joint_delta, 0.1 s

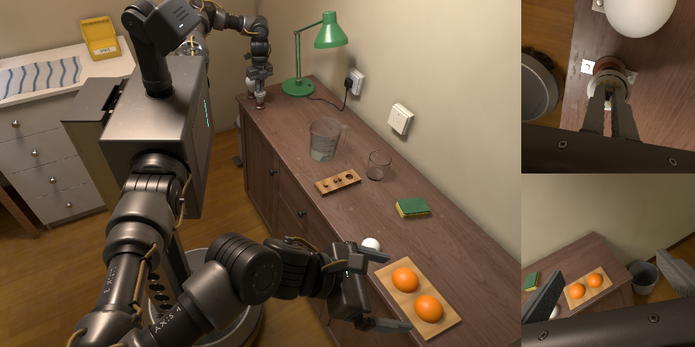R joints -3 100 25 137 -53 -25 -45, 509 -438 423, 91 4 -42, 4 -100 -1, 110. L joints 75 97 -92 95 -73 0 25, 270 679 92, -1 0 -100, 89 45 -1, 9. Torso joints 758. Base. Camera 298 -701 984, -2 69 -72, 100 1 -1

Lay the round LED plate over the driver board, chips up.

R501499500500499500500500 L497499496500508499500498 B500500500
